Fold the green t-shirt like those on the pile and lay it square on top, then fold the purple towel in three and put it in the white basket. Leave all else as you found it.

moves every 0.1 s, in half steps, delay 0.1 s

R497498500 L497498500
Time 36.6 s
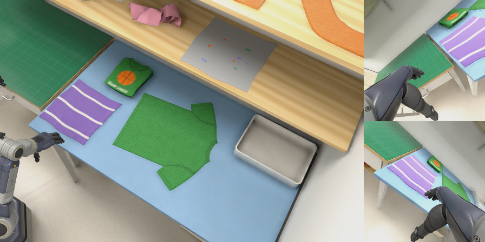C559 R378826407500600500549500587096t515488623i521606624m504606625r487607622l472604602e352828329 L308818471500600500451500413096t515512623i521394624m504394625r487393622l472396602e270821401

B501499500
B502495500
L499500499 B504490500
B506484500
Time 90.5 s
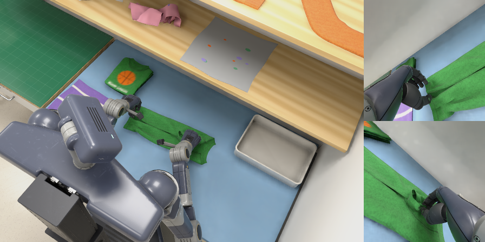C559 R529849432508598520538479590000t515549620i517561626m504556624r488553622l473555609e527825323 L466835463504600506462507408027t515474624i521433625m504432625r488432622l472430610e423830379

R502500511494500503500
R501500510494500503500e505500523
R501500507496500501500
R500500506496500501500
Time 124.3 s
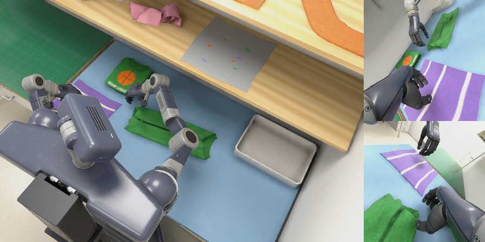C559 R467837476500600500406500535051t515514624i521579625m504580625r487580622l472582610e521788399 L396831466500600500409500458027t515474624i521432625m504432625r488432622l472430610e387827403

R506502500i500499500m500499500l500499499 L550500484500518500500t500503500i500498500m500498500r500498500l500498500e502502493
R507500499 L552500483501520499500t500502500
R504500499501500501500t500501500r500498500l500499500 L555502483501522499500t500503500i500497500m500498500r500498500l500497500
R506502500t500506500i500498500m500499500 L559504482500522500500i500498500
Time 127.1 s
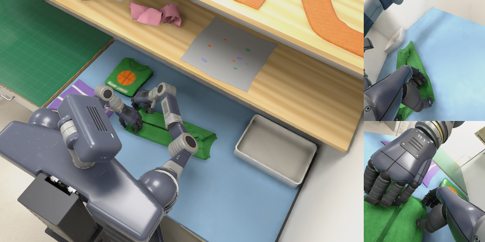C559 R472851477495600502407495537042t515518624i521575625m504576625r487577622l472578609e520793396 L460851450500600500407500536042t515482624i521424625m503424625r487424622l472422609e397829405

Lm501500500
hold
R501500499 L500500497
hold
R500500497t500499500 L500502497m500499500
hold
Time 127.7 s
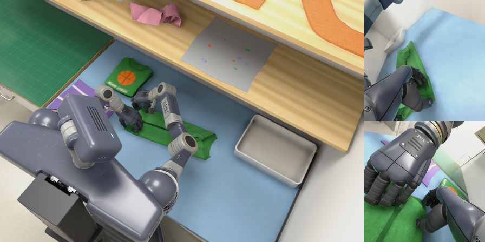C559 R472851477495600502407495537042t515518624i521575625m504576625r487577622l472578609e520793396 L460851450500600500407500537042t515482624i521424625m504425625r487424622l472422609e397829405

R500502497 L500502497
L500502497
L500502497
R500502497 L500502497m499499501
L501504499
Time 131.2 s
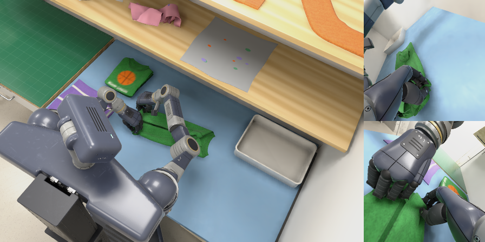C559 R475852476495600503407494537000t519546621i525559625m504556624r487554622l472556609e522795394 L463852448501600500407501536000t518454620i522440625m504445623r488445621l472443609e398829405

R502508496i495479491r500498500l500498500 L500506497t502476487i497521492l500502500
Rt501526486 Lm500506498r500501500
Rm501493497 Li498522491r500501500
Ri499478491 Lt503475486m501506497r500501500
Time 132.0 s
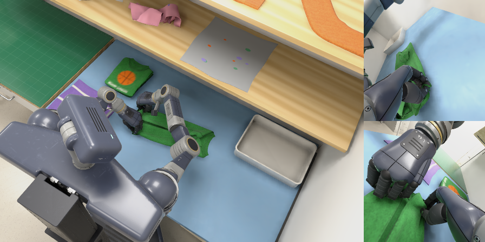C559 R475852476495600502407494536000t516546621i516559626m503554624r487552622l472553609e522795394 L463852448501600500407501536000t517452620i526441626m505446623r488447621l472446609e398829405

R506498497499500499500 L503498497m500507497r500501500
R507492496t504527485i504476490 L504492496500500503500
R509484495m502492496 L506484495t502475486i490517493l501501500
R507478493r500499500 L507480493500500503500r500501500
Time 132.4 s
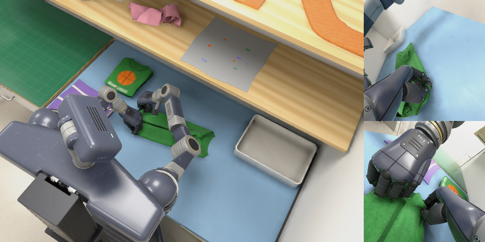C559 R476851476495600502407495537000t517546621i518559626m503554624r487551622l473553609e523795394 L464851448499600500407499536000t517451620i530445625m504446624r487448621l472446609e398829405

R509476495l500499500 L509478492t503476486i491518492m501509496
R512476495 L509476492501500501500i494521491m501510496r500501500l500501500
R513476494 L512476492503500503500
R513474494 L513476491i496522490
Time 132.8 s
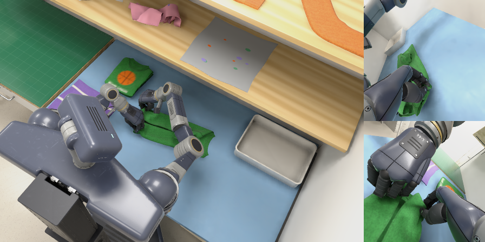C559 R479846475495600502407495536000t518546621i519559626m504554624r487550622l473552609e526794393 L466846447498600500407498536000t514450620i524442626m504444625r487449621l473447610e398828408

R514476495 L513478491500500503500r500501500
R516476494499500501500 L515478492500500503500
R517478492 L516478491i499523490
R516478494500502503500 L515480489501500501500
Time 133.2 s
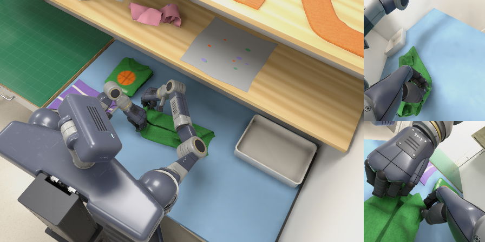C559 R482841474495600501407495537000t518546621i519559626m504554624r487550622l473552609e529793393 L469841446496600501407496536000t511450620i520442626m503443626r487450622l473448610e399826413

R516480494 L515480489
R516482494501502501500 L515482489501500501500
R516484494501502501500 L515484489500500503500l500501500
R516486494501502501500 L513486491500500503500
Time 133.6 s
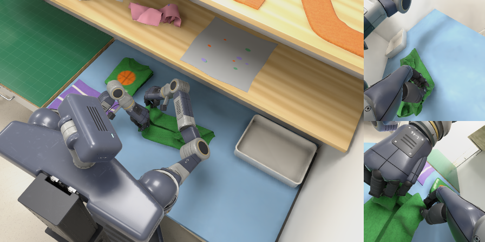C559 R486837473494600502408493538000t518546621i519559626m504554624r487550622l473552609e532793391 L472837444494600502407494536000t512450620i521442626m503443626r487450622l473448610e400825416

R514488495501502501500 L512488492501500501500
R509492495 L509490495
hold
L500498497
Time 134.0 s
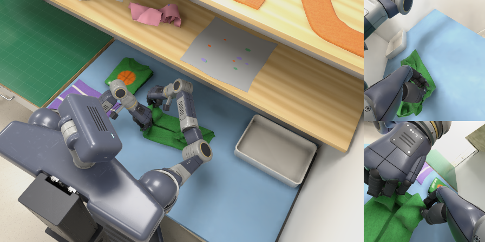C559 R488835473493600503408492539000t518546621i519559626m504554624r487550622l473552609e534793390 L475835443493600502407493536000t512450620i521442626m503443626r487450622l472449610e402824419

hold
L500500497
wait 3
L499500496
hold
L499500499
hold
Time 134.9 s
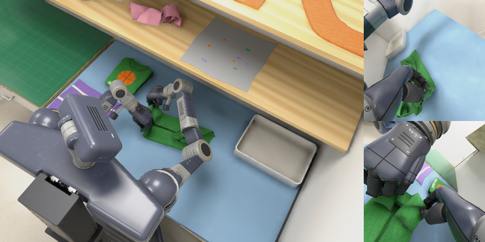C559 R488835473493600503408492539000t518546621i519559626m504554624r487550622l473552609e534793390 L475835442493600502407493536000t512450620i521442626m503443626r487450622l472449610e402824419

R501498499 L501498499
R506492497501502501500 L504492496501500501500
R512484495 L510484493
R516480491501502501500e516492494 L516478491501500501500
R519476491 L517476489501500501500
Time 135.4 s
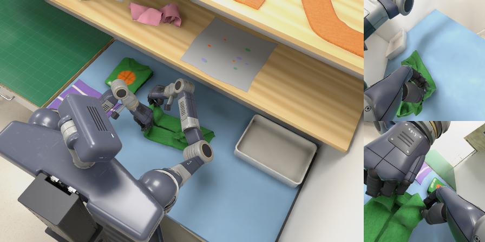C559 R490833472492600503409491540000t518546621i519559626m504554624r487550622l473552609e535793389 L476833442492600503407492536000t512450620i521442626m503443626r487450622l472449610e403823421

R520476492500502503500 L519476488501500501500
R522476491501502504500 L520476490501500504500
R524474491503502503500 L522476488
R526474490503502503500 L525476488501498501500
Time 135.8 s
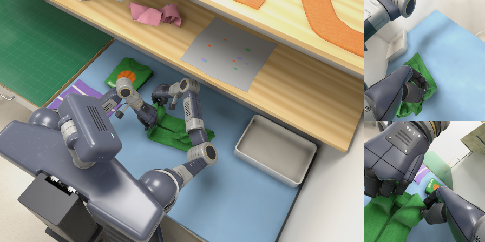C559 R494828471490599504409489541000t518546621i519559626m504554624r487550622l473552609e539792387 L481828440490599504407489536000t512450620i521442626m503443626r487450622l472449610e406820426

R527476489501504504500 L526476487503498503500
R529478487 L528476486501500504500
R532478487503502503500 L532478485501500504500
R535478487503504503500 L533480483503500503500
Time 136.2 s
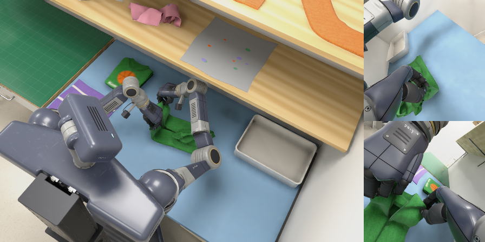C559 R501823469488599506411486543000t518546621i519559626m504554624r487550622l473552609e542792384 L487823438487599504408487536000t512450620i521442626m503443626r487450622l472449610e411816432

R535482485501504504500 L535480482503500503500
R536482483501504504500 L536482483501500504500
R539482483503504506500e521496481 L539484483503500506500
R540484485503504506500 L540484482503500506500
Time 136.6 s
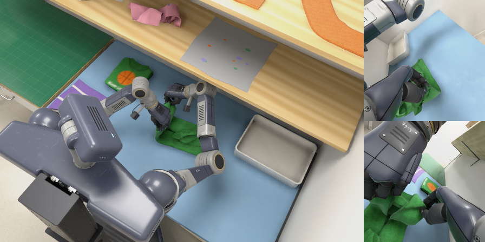C559 R509819466485598508413483546000t518546621i519559626m504554624r487550622l473552609e546792380 L495819434484598506408483536000t512450620i521442626m503443626r487450622l472449610e419811436

R540488485504504504500 L539488481501500504500
R539494483504504504500 L539494481503500503500
R539500483501504504500 L539500481504500504500
R539506483501504504500 L538506482503500506500e534478507
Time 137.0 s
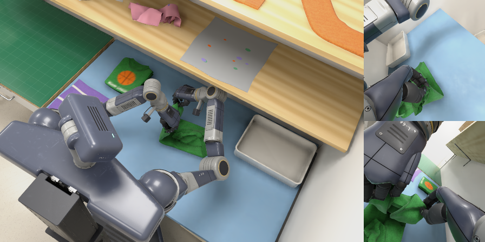C559 R518817463481598511415478548000t518546621i519560626m504554624r487550622l473552609e550793375 L504817431480598508409478535000t512450620i521442626m503443626r487450622l472449610e428806439

R538514485503506506500 L538514485501500504500
R538518485503506506500 L538518485501500504500
R535520485504504504500 L536522483503500506500
R535522485504504504500 L535522485504500504500
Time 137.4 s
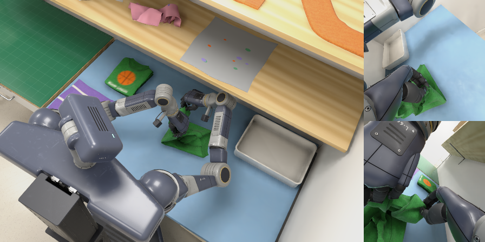C559 R527820460477596514418474551000t518546621i519560626m504554624r487550622l473552609e551796370 L513821427475596509410474535000t512450620i521442626m503443626r487450622l472449610e435802439

R533522486503504503500 L533522486503500503500
R530522486503504503500 L530522486503500503500
R529522487503504503500 L529522487503500503500
R527522489e505500490 L527522489501500504500
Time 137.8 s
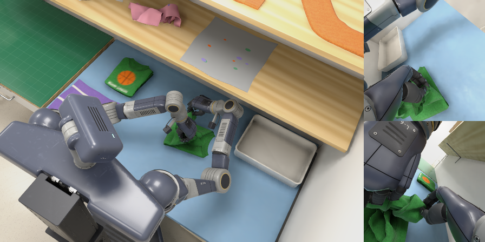C559 R534826457475595517420470552000t518546621i519560626m504554624r487550622l473552609e551799366 L520826425472595511411470534000t512450620i521442626m503443626r487450622l472449610e442800437

R526522490501502501500e505498493 L526522490
R526522490503502503500e500502494 L525522488501500501500
R522522488501502504500e499504496 L522522488503500503500
R520522490501502501500 L519522491
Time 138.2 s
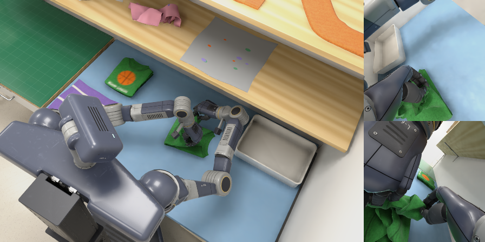C559 R541831455473594518422467553000t517546621i520560626m504554624r487550622l473552609e552800363 L526831422469594512412467534000t512450620i521442626m503443626r487450622l472449610e447798434

R519522491 L517520492501500501500
R516520494501502501500 L515520492
R513518494 L513518494501500501500
R512514492 L510516493
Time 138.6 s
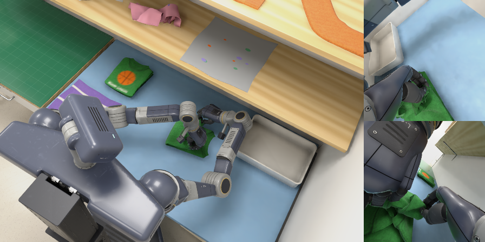C559 R545836453472594520423465554000t517546621i520560626m504554624r487550622l473552609e552801362 L531836421467594513413465534000t512450620i521442626m503443626r487450622l472449610e451797432

R506508495 L506508495
hold
L497498500
R497498500
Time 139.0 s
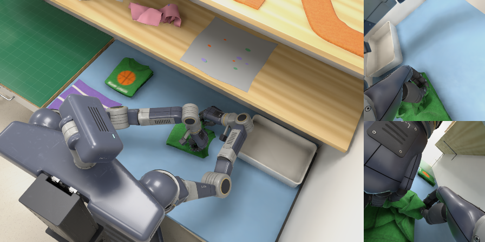C559 R547838453472594520423465554000t517547621i520560626m504554624r487550622l473552609e552801362 L532838420467593513413464534000t512450620i521442626m503443626r487450622l472449610e453797430

hold
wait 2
R496498498
R494496500 L494498500
hold
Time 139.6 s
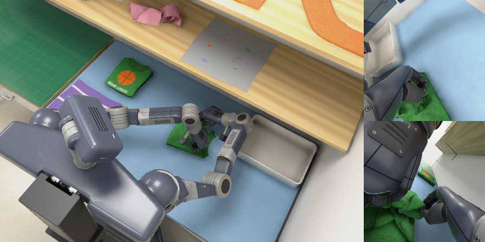C559 R546838453472594520423466554000t517547621i520560626m504554624r487550622l473552609e552801362 L532838420467593513413464534000t512450620i521442626m503443626r487450622l472449610e453797430

hold
hold
R497502500 L497502500501500501500
R496506498 L497506500
R494508500 L497508500500500503500
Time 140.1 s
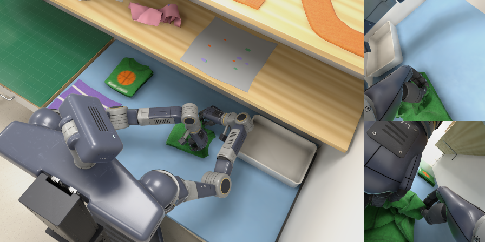C559 R546838453472594520423466554000t517547621i520560626m504554624r487550622l473552609e551801362 L532838420466593514413464534000t512450620i521442626m503443626r487450622l472449610e452797430

R494510500 L497510500
R494512500 L497510500501500501500
R496512498500498500500 L496512498501500501500
R496512498 L496514498500500503500
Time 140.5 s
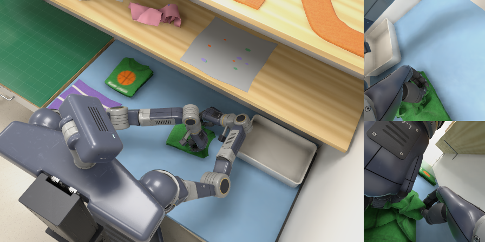C559 R546840453472594520423466554000t517547621i520560626m504554624r487550622l473552609e551802362 L532840421465593514414462534000t512450620i521442626m503443626r487450622l472449610e453797430

R494512500 L497514500501500504500
R494512500 L497512500
R496510498501500499500 L497510500
R496508498 L496508498501500501500
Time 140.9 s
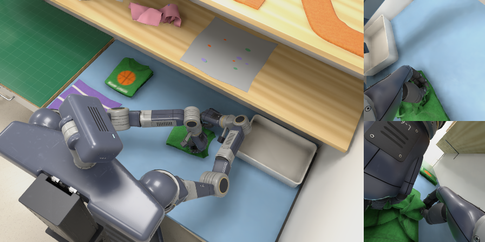C559 R545843453471594519423465553000t517547621i520560626m504554624r487550622l473552609e550803363 L532843421462592514415460533000t512450620i521442626m503443626r487450622l472449610e454797429

R496506498500498500500 L496506498
R496504498
hold
L497500500
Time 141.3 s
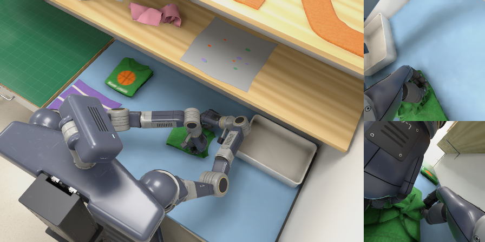C559 R545845453471594519422465552000t517547621i520560626m504554624r487550622l473552609e549803364 L531845421462591515415459533000t512450620i521442626m503443626r487450622l472449610e454798428

hold
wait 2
R496498498497498494500 L497498500497498494500
R493498498495496488500t501519490i500480492m500494497r500502500l499502500 L496498501495500488500t506484492i499519493m501509496r500498500l500498500
R492496500495496488500t499498499i501496497m500505499r500508500l499510500 L494498503495500488500t504505501i500503497m501498498r500489501l499490500
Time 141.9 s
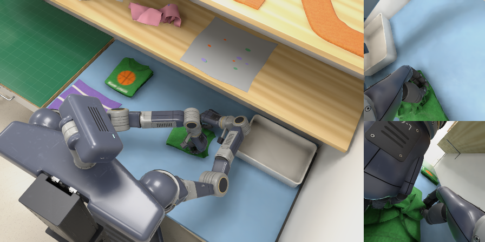C559 R545845453473594518421467552000t517547621i520560626m504554624r487550622l473552609e550803364 L532845421463592514414461533000t512450620i521442626m503443626r487450622l472449610e453798429

R493496498493496490500t498490503i502499499m500505501l500506500 L494498503495500488500t503513504i500501499m501498499r500492500l500494500
R493496498492494488500t497479503i502509499m500514501r500516500l500514500 L497498503495500486500t503525505i499491499m501490499r500487500l500487500
R493498498492494488500t498472502i501516500m500516501r500512500l500512500 L497498503495500486500t503532503i499483499m501484499r500486500l500485500
R493498498495494488500t499481501i500513500m500512500r500509500l499514500 L496498501495500488500t501521501i500485500m500487500r500488500l500489500
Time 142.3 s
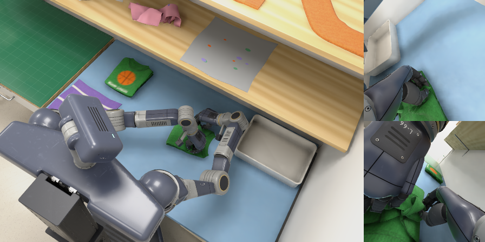C559 R544845452481597512417477551010t516536624i521561625m504561625r487560622l472561610e550801365 L531845421472596510411471534008t514463623i521440625m504439625r487440622l472440610e447802430

R494498497495494488500t500493500i500505500m500505500r500508500l501509500 L496498501495500488500t500507500i500494500m500494500r500492500l501491499
R493496498493496490500t500501500e508484509 L496498501495500486500t500498500
R493496498492496488500 L494498503495500486500l500497500
R493498498494494487500 L494498503495500488500
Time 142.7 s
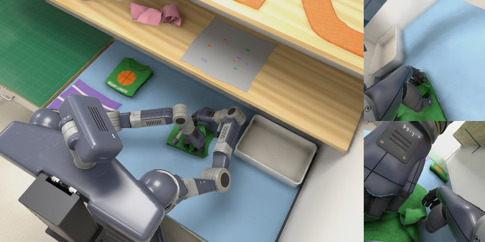C559 R543845452488599507413486548038t515519624i521573625m504573625r487572622l473575610e551799366 L531845422482598507408481535039t515481624i521427625m504427625r487427622l473425609e442806430

R493498498495494488500 L496498501495500488500
L497498500
R496498498499500499500
Lt500499500i500499500r500503500l500503500
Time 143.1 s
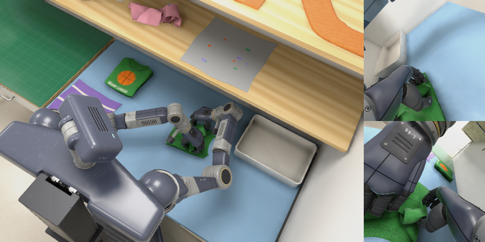C559 R543845452496600503411495545037t515520624i521573625m504573625r487574622l473575610e552797368 L531845422490599503407489536037t515479624i521427625m504427625r487427622l472425609e439809429

Lt500495499i500502500m500501500r500505500l500505500
R499498499 L497498500499500499500t500490499i500504500m500502500
R500498497499498499500 L500498500499500496500t500492499
R502498496497498494500 L503498500499498493500m500502500r500502500l500502500e493500504
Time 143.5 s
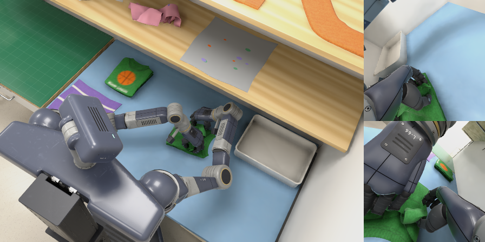C559 R543845452496600502411495545037t515520624i521573625m504573625r487574622l473575610e552797368 L531845422490599503407490536029t515473623i521430625m504428625r487431622l472429609e438809429

R502498493496496493500 L504498499498498491500t499508501i500497500m500499500r500495500l500495500
R505496493495496491500 L503498497496500490500r500495500
R503498494496496493500 L503500497496500490500
R500498497
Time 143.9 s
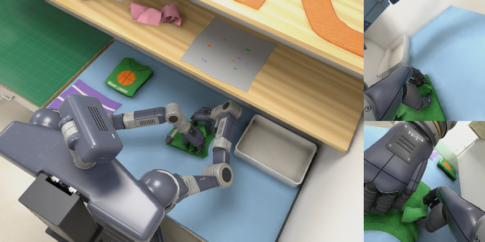C559 R545845451501600499410501543037t515520624i521573625m504573625r487574622l473575610e553795369 L533845422497600501407497536035t515478624i521428625m504428625r487427622l472425609e437810429

hold
hold
R500498497500500497500 L500498497500500497500
R503498494499498496500 L503498497497500494500
R505498493497498494500 L504498499496500493500
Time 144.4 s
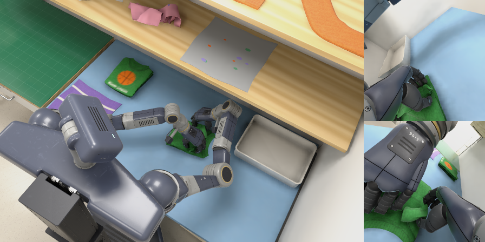C559 R545845450503600499409503542037t515520624i521573625m504573625r487574622l473575610e553795369 L534845422499600500406499535036t514479624i521427625m504427625r487427622l472425609e436811429

R505498493497498494500 L504498499498500491500
R506498492496498493500 L506498497498502491500
R509498492496496493500 L510498496496502490500
R510498491497496494500 L512498495498500491500
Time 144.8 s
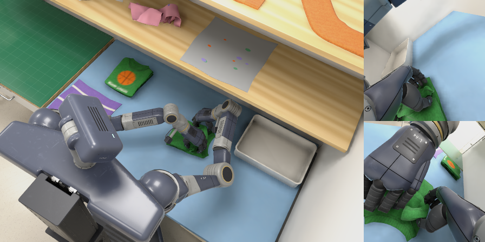C559 R547845449507600497409508541037t515520624i521573625m504573625r487574622l473575610e553794369 L536845422505600498407506536036t514479624i521427625m504427625r487427622l472425609e435812428

R512498489497498494500 L512498495498500491500
R513498491497498494500 L513500494497500494500
R513498491499498496500 L516500494497500494500
R515498489499500496500 L516498494
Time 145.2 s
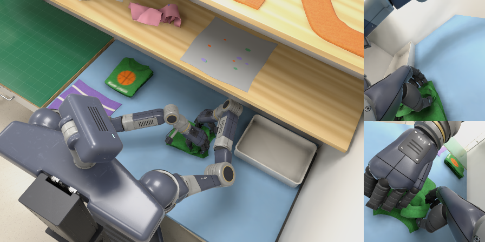C559 R550845447512599495409513538037t515520624i521573625m504573625r487574622l473575610e554793368 L539845420511599496407512536037t514479624i521427625m504427625r487427622l472425609e435813427

R517500489499500496500 L516498494499500496500
R517498489499498496500 L517498492499500496500
R516498491 L517498492499500496500
R517498492 L516500491
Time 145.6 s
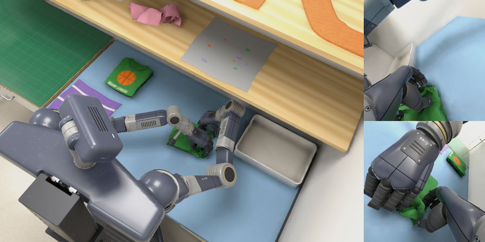C559 R554845445515599494409516538037t515520624i521573625m504573625r487574622l473575610e555792367 L543845419514599495408515536037t514479624i521427625m504427625r487427622l472425609e438812426

R517498492499500499500 L516500491500500497500
R515498492 L516498494
R513500494500500497500 L515498492499500499500
R513500494 L513498494
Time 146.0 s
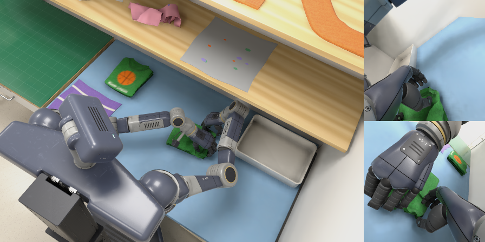C559 R559845443515599493409517537037t515520624i521573625m504573625r487574622l473575610e556791367 L548845417516599494408517536037t514479624i521427625m504427625r487427622l472425609e441811426

R512498495 L510498493
L504500496
hold
L496498498
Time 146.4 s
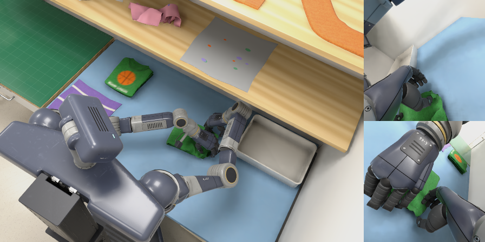C559 R562845443516598494409517537037t515520624i521573625m504573625r487574622l473575610e556791367 L551845416516599494408517536037t514479624i521427625m504427625r487427622l472425609e443810425

hold
L499496499
R500490497501500501500 L500490497501500501500
R504480496501500504500 L503482494503500503500
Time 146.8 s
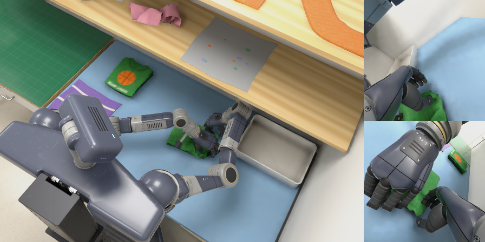C559 R561845443516598494409517537037t515520624i521573625m504573625r487574622l473575610e556791367 L550845416516599494408517536037t514479624i521427625m504427625r487427622l472425609e443810425

R504474496501500504500 L503476494503500503500
R503474494501500504500 L503474494501500504500
R502472496501502504500 L502472496503500506500
R501472499501502504500 L502472496504500504500
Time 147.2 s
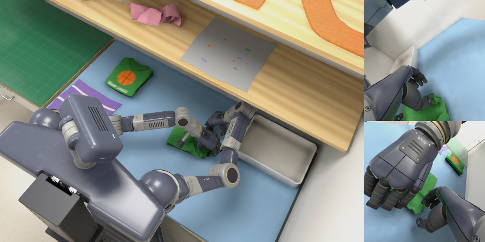C559 R563840442513599495408514537037t515520624i521573625m504573625r487574622l473575610e557790366 L552840415513599495408514536037t514479624i521427625m504427625r487427622l472425609e446807426

R500474497503500503500e510484502 L499474496501500504500
R497478497503500503500i500501500m500501500 L496476496501500504500
R497482500 L492478497501498504500
R494486500t500499500r500501500l500501500 L486480497503498506500
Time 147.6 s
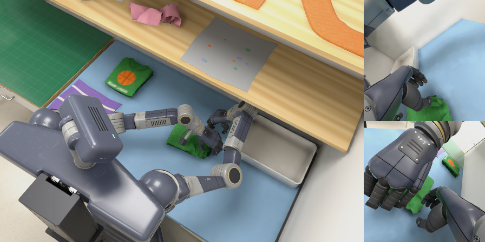C559 R563835442510599496408511538037t515520624i521573625m504573625r487574622l473575610e559787365 L552835415509600497407510536037t514479624i521427625m504427625r487427622l472425609e448804427

R489488502 L470484500503496506500
R484490504i500501500m500501500r500502500l500502500 L457484501501494504500
R478488506499500499500t500499500r500501500 L443484506501492504500
R474490507t500498500i500501500m500501500r500501500 L432484508501490504500e457520515
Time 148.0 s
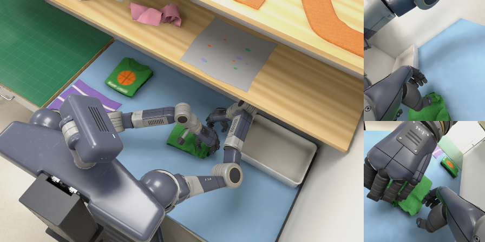C559 R562833443510599496408510538039t515520624i521574625m504574625r487575622l473576610e559787366 L546831415506600498406506533037t514479624i521427625m504427625r487427622l472425609e446805429

R471490507499498499500m500501500 L422486512501488504500
R467492508i500502500m500502500r500501500l500501500 L414488516501488504500
R464492511r500501500 L410488520501488504500
R463492512500500497500t500499500r500502500l500502500 L408490524501486504500
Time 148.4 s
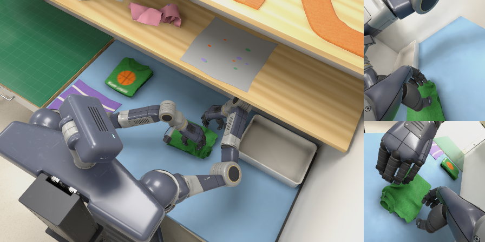C559 R556831444511599495408512538042t515518624i521575625m504575625r487576622l473578610e558787367 L530828418503600500403503525037t514479624i521427625m504427625r487427622l472424609e434811431

R461492511 L409494528501484504500
R461494511499498499500t500498500i500501500m500501500r500502500l500502500 L412496531500484503500
R463496510499498499500 L418498537500486503500
R464498508t501498500i500502500m500502500r500502500l500502500 L422500542500486503500
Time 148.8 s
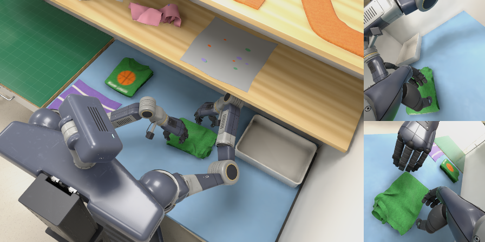C559 R548830447512599495408513537044t514517624i521577625m504577625r487578622l473580610e557788369 L510827424502600501401502513037t514479624i521427625m504427625r487427622l472424609e420819427

R463500507500500497500 L422500542500484503500
R463500507t500498500i500502500m500502500r500502500 L420500543500484503500e452516474
R463498504 L419500544500484503500e455516471
R463500504499498499500t500498500i499502500m500502500r500502500l500502500 L416502544499482501500e462516464
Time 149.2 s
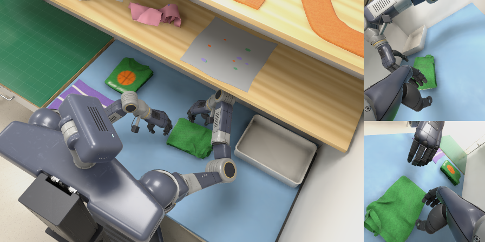C559 R540830449514599495408515537048t515515624i522579625m504579625r487580622l473581610e555789371 L493827433501600501400501501037t514479624i521427625m504427625r487427622l472424609e409823420

R462502502 L416502544500482500500
R460500501500500497500t500498500i500502500m500502500l500502500e497498508 L419500544501482501500
R462500500500500497500r500501500 L419502544500480503500
R463500498500498497500t500498500i500502500r500501500l500501500 L420502543501480501500
